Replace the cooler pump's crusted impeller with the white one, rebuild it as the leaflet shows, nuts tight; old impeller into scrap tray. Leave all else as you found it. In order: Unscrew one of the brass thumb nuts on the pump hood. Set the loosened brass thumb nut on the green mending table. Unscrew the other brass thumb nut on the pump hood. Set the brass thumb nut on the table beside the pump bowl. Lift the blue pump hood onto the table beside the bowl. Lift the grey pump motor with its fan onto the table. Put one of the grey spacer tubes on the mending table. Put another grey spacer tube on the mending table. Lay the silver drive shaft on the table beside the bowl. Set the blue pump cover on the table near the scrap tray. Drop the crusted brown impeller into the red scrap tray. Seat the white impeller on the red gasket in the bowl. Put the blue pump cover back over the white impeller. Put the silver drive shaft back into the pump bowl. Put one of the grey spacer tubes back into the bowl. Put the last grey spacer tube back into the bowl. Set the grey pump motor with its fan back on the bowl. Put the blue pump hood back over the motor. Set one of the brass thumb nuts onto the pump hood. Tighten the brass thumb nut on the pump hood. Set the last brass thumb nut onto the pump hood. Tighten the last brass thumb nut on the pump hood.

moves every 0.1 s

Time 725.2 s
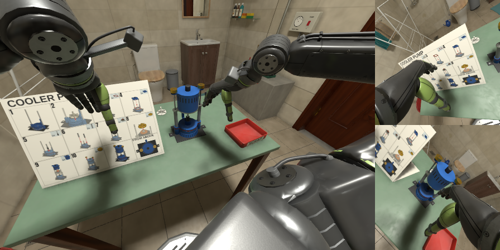C541 R525565348500600501438499578096t515488623i521606624m504606625r487607622l472604602e603514287 L446549317499600501563501422096t515512623i521394624m504394625r487393622l472396602e404513247 E462541

R499499499 L499499499
R499498499 L499498499
R499494500e500495500 L499494499e501495501
R499488500e500489500 L499489500e501489501
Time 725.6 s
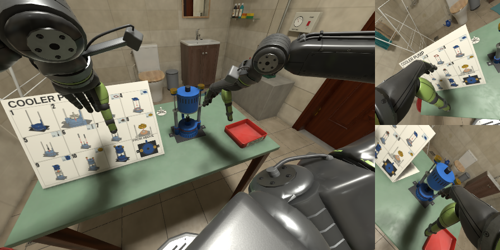C541 R525565349500600501438499578096t515488623i521606624m504606625r487607622l472604602e603515287 L446548317499600500563501422096t515512623i521394624m504394625r487393622l472396602e404513247 E462541

R499484499e500484500 L499484500e501484501
R499480499e501482500 L500481499e501481501
R500475500e501480500 L500476499e501478501
R500473500e500479500 L499473499e502477500
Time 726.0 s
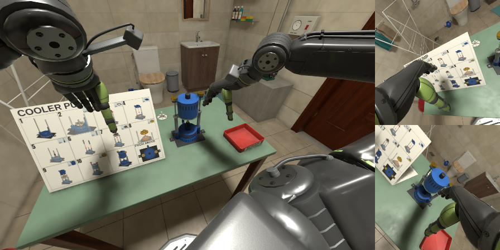C541 R525564349500600501438499578096t515488623i521606624m504606625r487607622l472604602e603515287 L446547317499600500563501422096t515512623i521394624m504394625r487393622l472396602e404514247 E462541

R499475499e500479500 L499476500e501478500
R499477499e500479500 L499477499e501478500
R499478499e500480500 L499478499e501479501
R499479499e500480500 L499479499e501480501
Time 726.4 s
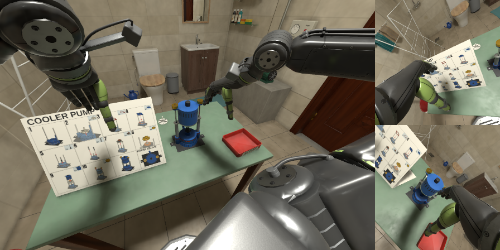C541 R525563348500600501438499578096t515488623i521606624m504606625r487607622l472604602e603515287 L446547317499600500563501422096t515512623i521394624m504394625r487393622l472396602e404513247 E462541

R499479499e500480500 L500479499e501480501
R499480499e500480500 L500480499e501480501
R499480499e500481501 L499481499e501480501
R499479499e501481501 L499480499e501479501
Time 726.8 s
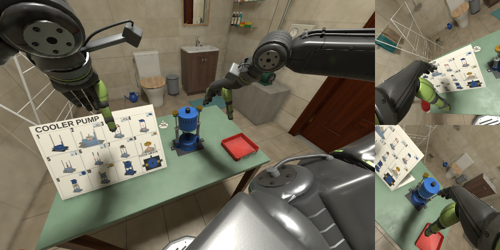C541 R525564348500600501438499578096t515488623i521606624m504606625r487607622l472604602e603515287 L446547317499600500563501422096t515512623i521394624m504394625r487393622l472396602e404513247 E462541

R499478500e500480500 L499478499e501479501
R500479499e500480500 L499479499e501480501
R500479499e500480500 L500479499e501479501
R499479499e500480500 L500479499e501479501
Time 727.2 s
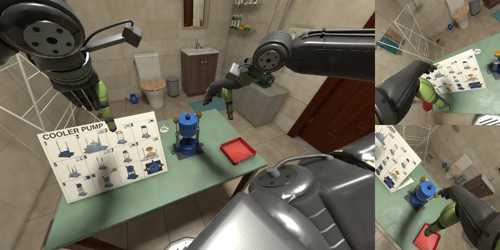C541 R525564348500600501438499578096t515488623i521606624m504606625r487607622l472604602e603515287 L446547317499600500563501422096t515512623i521394624m504394625r487393622l472396602e404513247 E462541

R499479499e500480500 L500479499e501480501
R500479499e500481500 L499480499e500480501
R500478499e501480500 L499479499e500479500
R499478499e500479500 L499478498e500479500
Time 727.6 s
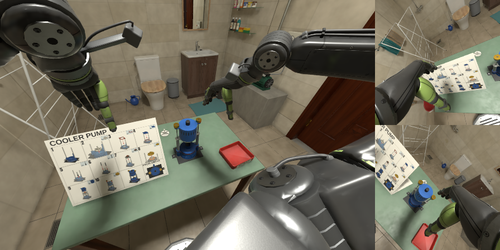C541 R525564348500600501438499578096t515488623i521606624m504606625r487607622l472604602e603515287 L446547317499600500563501422096t515512623i521394624m504394625r487393622l472396602e404513247 E462541

R499478499e500480500 L500478498e501479501
R499480498e500481500 L500480499e501480501
R500483498e501481500 L500483499e500481501
R500488498e501484500 L499488498e499485501
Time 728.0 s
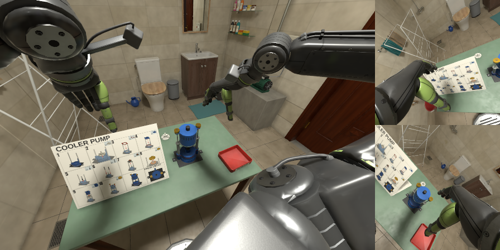C541 R525565348500600501438499578096t515488623i521606624m504606625r487607622l472604602e603515287 L446548317499600501563501422096t515512623i521394624m504394625r487393622l472396602e404513247 E462541

R500493499e500491501 L499494498
Re500498500
hold
hold
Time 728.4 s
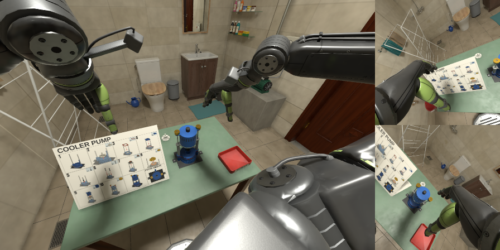C541 R525566348500600501438499578096t515488623i521606624m504606625r487607622l472604602e604514287 L446549317499600500563501422096t515512623i521394624m504394625r487393622l472396602e404513247 E462541

hold
hold
B501500497
B503499490
B506498480
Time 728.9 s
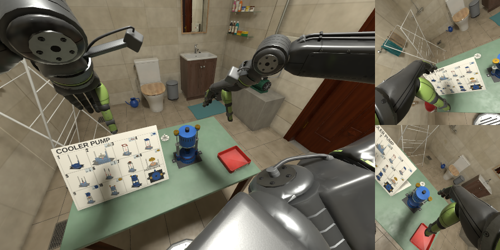C541 R525565349500600501438499578096t515488623i521606624m504606625r487607622l472604602e604514287 L446549317499600501563501422096t515512623i521394624m504394625r487393622l472396602e404513247 E462541

B509497470
B511496460
B514495451
R499499499 B516494443
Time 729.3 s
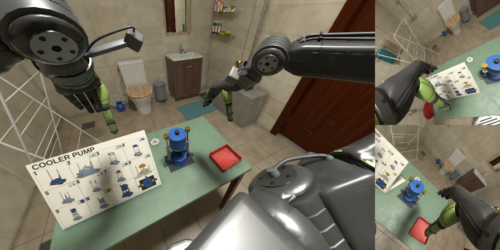C541 R525565349500600501438499578096t515488623i521606624m504606625r487607622l472604602e604514287 L446549317499600501563501422096t515512623i521394624m504394625r487393622l472396602e404513247 E462541

B518494436
B519493431
B521492425
B522492423
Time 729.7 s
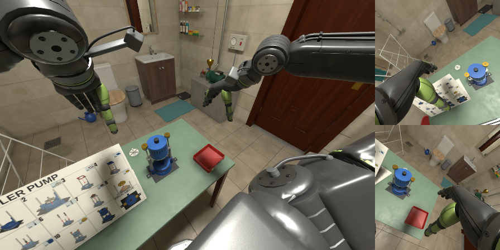C541 R525565349500600501438499578096t515488623i521606624m504606625r487607622l472604602e604514287 L446549317499600500563501422096t515512623i521394624m504394625r487393622l472396602e404513247 E462541

B523492420
B523491419
B522491420
B521492422
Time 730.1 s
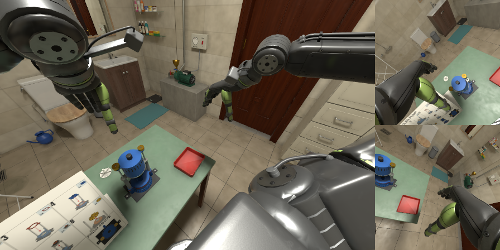C541 R525566349500600501438499578096t515488623i521606624m504606625r487607622l472604602e604514287 L446549317499600500563501422096t515512623i521394624m504394625r487393622l472396602e404513247 E462541

B521492425
B520493429
B518494436
B516494442
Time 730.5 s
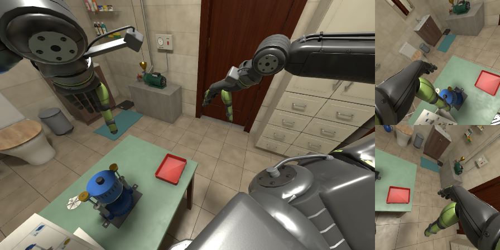C541 R525566348500600501438499578096t515488623i521606624m504606625r487607622l472604602e604514286 L446549317499600500563501422096t515512623i521394624m504394625r487393622l472396602e404512246 E462541

B515495449
B512496458
B509497467
B506498477
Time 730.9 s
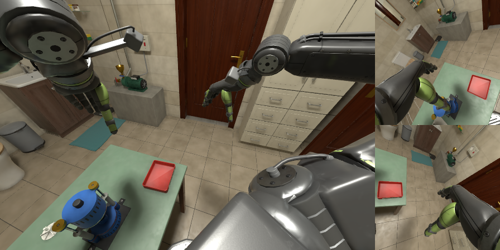C541 R525566348500600501438499578096t515488623i521606624m504606625r487607622l472604602e604514286 L446549317499600500563501422096t515512623i521394624m504394625r487393622l472396602e404512246 E462541

R500498497 B504499487
hold
hold
hold
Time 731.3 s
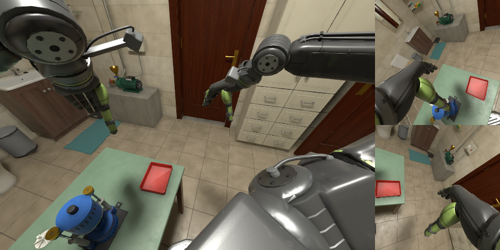C541 R525565348500600501438499578096t515488623i521606624m504606625r487607622l472604602e604514287 L446549317499600500563501422096t515512623i521394624m504394625r487393622l472396602e404512247 E462541

hold
hold
E506501
E528505
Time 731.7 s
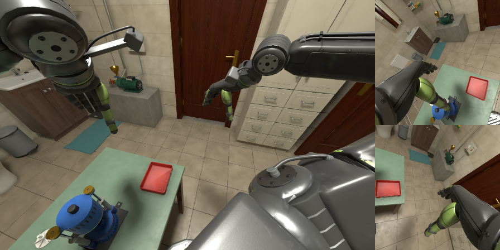C541 R525565348500600501438499579096t515488623i521606624m504606625r487607622l472604602e604514286 L446549317499600500562501422096t515512623i521394624m504394625r487393622l472396602e404512247 E462541

E560511
E593517
E618522
E629523
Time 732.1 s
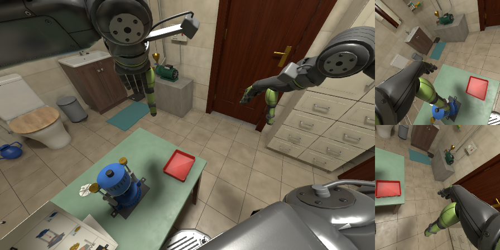C544 R562564334500600501467499594096t515488623i521606624m504606625r487607622l472604602e616513250 L477547330499600501534501406096t515512623i521394624m504394625r487393622l472396602e415511278 E481544

E625523
E605519
E571513
hold
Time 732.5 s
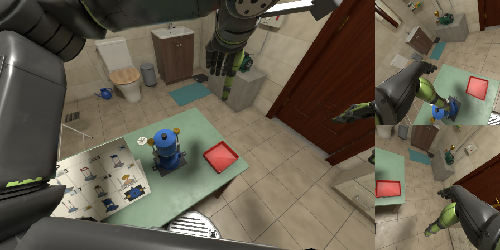C549 R602563294500600501514499599096t515488623i521606624m504606625r487607622l472604602e612511195 L525546330500600501487501401096t515512623i521394624m504394625r487393622l472396602e446510312 E508549

hold
hold
hold
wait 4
Ri501500500r500489501l500498501
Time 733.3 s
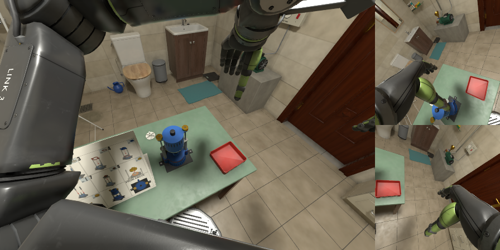C550 R606562289500600501519499598096t515488623i521606624m504606625r487607622l472604602e610511189 L531546328500600501481501402096t515512623i521394624m504394625r487393622l472396602e450510315 E511550

Ri502500500m501500500r500458494l502476507
Ri502500500m502500500r502437467l506446496
Rm502500500r503449447l507439468
Rr502476456l505461455
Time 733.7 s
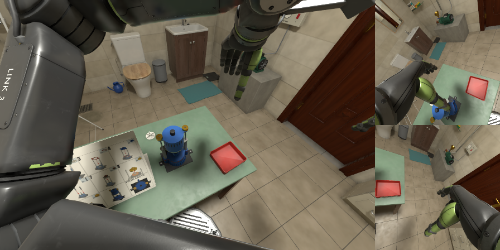C550 R606563289500600501519499598096t515488623i523606624m506606625r489543591l477550598e610511189 L531546328500600501481501402096t515512623i521394624m504394625r487393622l472396602e450510315 E511550

Rr501496479l501489465
Rl500501483
Rt500501500i501499500m500499500r500501495 Lt500499500i500501500m500501500r500501500l500501500
Rt500512501i501485501m500488500r500501496l501500497 L493500499t500489501i500512501m500512500r500512500l500509505
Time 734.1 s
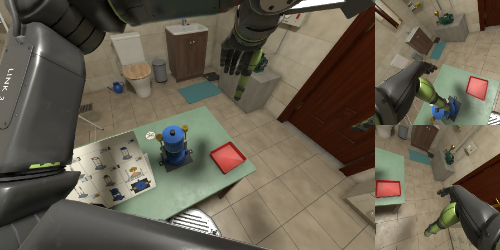C550 R606562289500600501519499598096t515488623i523605624m506606625r490540569l478539561e610511189 L531546328500600501481501402096t515512623i521395624m504394625r487393622l472396602e450510315 E511550

Ri500485501 L484503499500501500500i500513501l500508504
Rt500514501i500487500m500488500 L472506499t500485501i500513501m500512500r500512500
Rt500512500i500488500m500488500 L460509500500502500500t500487500i500511500m500512500r500512500l501510504
Rt500513500i500488500m500488500 L453511500500503500500t500496500i500502500m500501500r500507500l500505502
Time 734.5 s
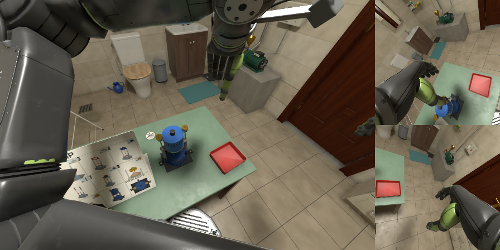C550 R605563289500600501519499598070t515504625i524587625m506591625r490540566l479539560e609511189 L520549328500600501480501402070t515496625i521411626m504409625r488409622l473408608e439512316 E511550

Rt500513500i500488500m500488500 L449512500500503500500t500491500i500505500m500503500r500506500l500505501
Rt500511500i500495500m500488500 L448512500499503500500t500497500i500501500e448514494
Rt500503500i500495500m500495500 L449512500499503500500t500491500i500505500m500505500
Rt500502500m500495500 L449513499500503500500t500501500i500501500m500505500
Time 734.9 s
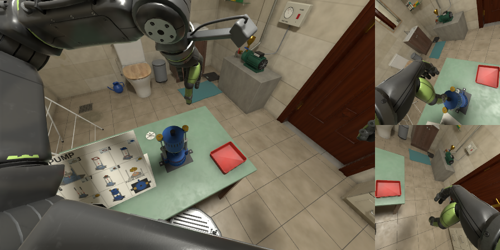C550 R606563288500600501519499598044t515517624i524576625m506577625r490540566l479539560e610511189 L498554329500600501475501403060t515489624i521415626m504412625r488415622l473413609e416519314 E511550

Rt500499500i500499500m500499500 L449513500500503500500t500496500i500502500m500502500
Rt500506499i500498499m500496499r500500498l500500499 L449512500500503500500t500503500i500499500m500501500
Rt500500499i500499500m500499500r500500499 L448512500499503501500
Rt500506499i500496500m500497499 L449512500499503501500m500501500
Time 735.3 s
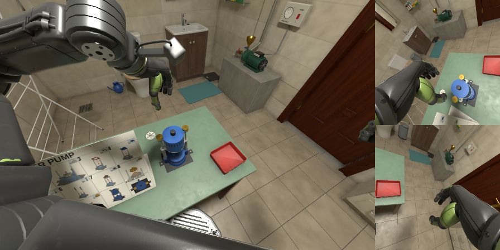C550 R606563289500600501519499598039t515520624i524573625m506574625r490540565l479539559e610511189 L477560329500600501471501404058t515489625i521416626m504415625r488415622l473413609e394530304 E511550

Rt500500501i500501500m500501500r500500501 L449512500500503500500t500502500
Rt500500501i500501500l500500501 L449512500500502500500
L449513500500502500500
L450513501500503500500
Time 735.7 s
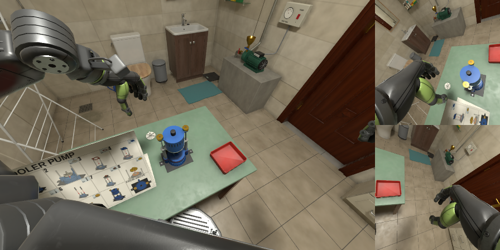C550 R606563289500600501519499598039t515520625i524574625m506574625r490540566l479539560e610511189 L455566329500600500467501406060t515490625i521415626m504416625r488415622l473413609e376542285 E511550

L450513501500503500500
L449512501500503500500
L450512501500503500500
L449512501500503500500e491515453
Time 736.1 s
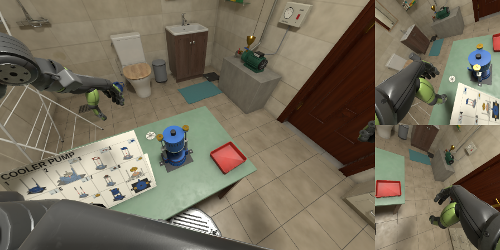C550 R606563289500600501519499598040t515519625i524574625m506575625r490540566l479539560e611511189 L433572330501600500463500407060t515491625i521415626m504416625r488415622l473413609e367550262 E511550

L450512501500503501500e496515460
L451513501500502501500e498514466
L453512502500502500500
L461510502500502500500
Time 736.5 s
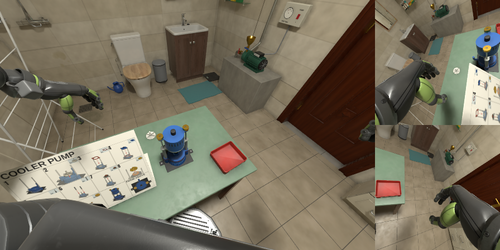C550 R606562289500600501519499598040t515519625i524574625m506575625r490540566l479539560e611511189 L412577330501600500459500409060t515491625i521415626m504416625r488415622l473413609e366555247 E511550

L471507501500502501500
L484504501
hold
L500500500
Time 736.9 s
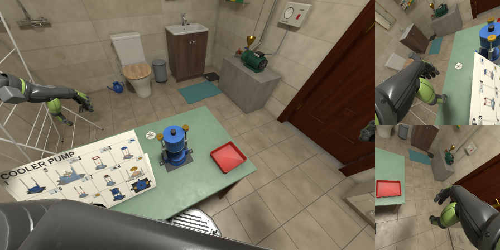C550 R606562289501600501519499598040t515519625i524574625m506575625r490540566l479539560e611511189 L403580330500600500457500410060t515491625i521415626m504416625r488415622l473413609e367556243 E511550

L501499500
hold
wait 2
L502499501
hold
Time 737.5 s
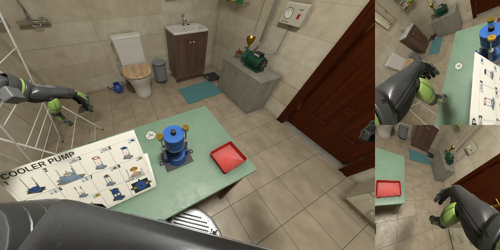C550 R606562289501600501519499598040t515519625i524574625m506575625r490540566l479539560e611511189 L403579330500600500457500409060t515491625i521415626m504416625r488415622l473413609e367556243 E511550

L501499501
hold
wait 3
R501501502501500502500
R501502503502500503500e506508501
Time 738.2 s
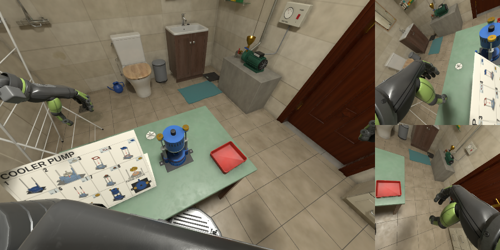C550 R606562289500600501519499598040t515519625i524574625m506575625r490540566l479539560e611511189 L403579330500600500457500410060t515491625i521415626m504416625r488415622l473413609e367556243 E511550

R501503505502501504500e509511502
R500504507503501506500e511515503
R499505509503501508500e514520504
R499505511504500508500e516525506
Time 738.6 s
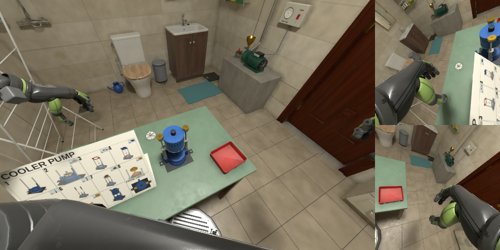C550 R605564292491599506521497598040t515519625i524574625m506575625r490540566l479539560e616518190 L403580330500600500457500410060t515491625i521415626m504416625r488415622l473413609e366556243 E511550

R497507513504500509500e517528509
R495509516503500511500e518529513
R492509519503499511500e519532517
R488509522504498511500e518533521
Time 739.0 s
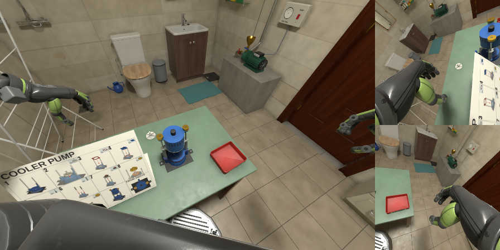C550 R602568299476596510521495598040t515519625i524574625m506575625r490540566l479539560e623531195 L403580330500600500457500409060t515491625i521415626m504416625r488415622l473413609e366556243 E511550

R484509525503497512500e517532527
R479510528502496512500e517534532
R474509530502494511500e515532536
R469506531502493510500
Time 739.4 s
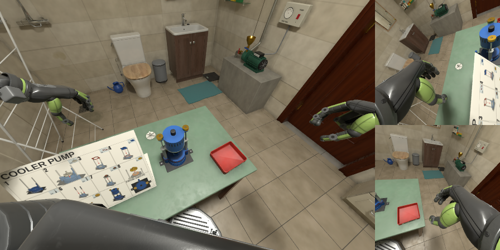C550 R593572310459590512515494599040t515519625i524574625m506575625r490540566l479539560e630545209 L403580330500600500457500410060t515491625i521415626m504416625r488415622l473413609e366556243 E511550

R463505532501493509500
R458504532500492508500e504522551 Le499500500
R453502531500491506500e501514553
R449499529500490503500e496508556
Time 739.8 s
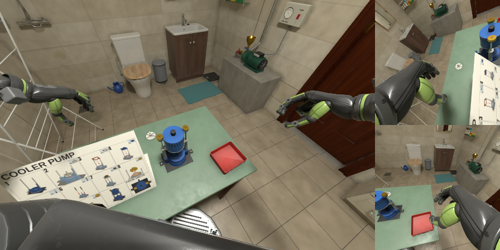C550 R574574324447585506503495600040t515519625i524574625m506575625r490540566l479539560e632555231 L403580330500600500457500410060t515491625i521415626m504416625r488415622l473413609e366556243 E511550

R446498525499489501500e492505557
R443497522499489500500e486498559
R442497519499490497500e483492556
R443496515500490495500e479487553
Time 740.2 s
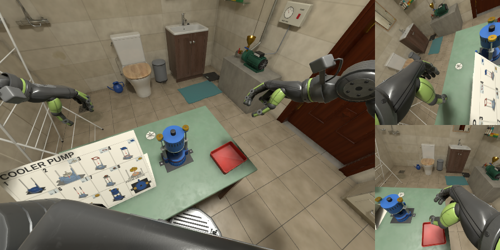C550 R550573334448585495487498599040t515519625i524574625m506575625r490540566l479539560e627554256 L403580330500600500457500409060t515491625i521415626m504416625r488415622l473413609e366556243 E511550

R443496511501490493500e475482550 Le500498500
R445498507501491492500e472480546
R449499504502492490500e469476541 Le500503500
R453499502502492489500e468473536
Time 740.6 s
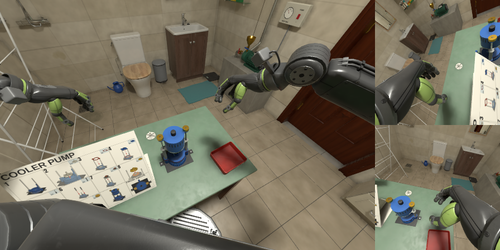C550 R526573338460591489473499596040t515519625i524574625m506575625r490540566l479539560e615546276 L403580330500600500457500410060t515491625i521415626m504416625r488415622l473413609e367556242 E511550

R457501500503493489500e466472531
R462501499504494489500e466473526
R467503498504495488500e466475522
R472503498504496489500e466475518
